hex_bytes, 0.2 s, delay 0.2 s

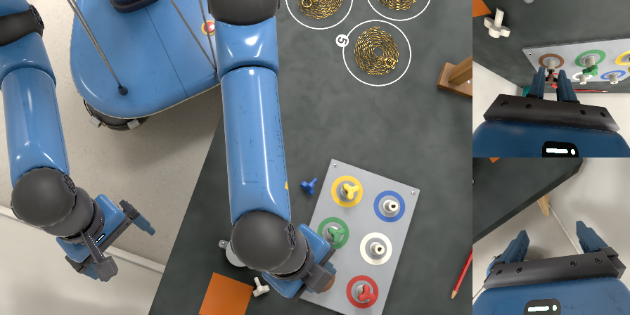R -183 805 -60, 26 89 -36, -68 -9 -72, 94. L 137 763 -98, 45 84 -30, 62 -6 78, 26. Camera 1608, 1 99 12, 100 -1 0

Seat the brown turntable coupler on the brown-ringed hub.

80080080080080080000080F7FF817800800800D25
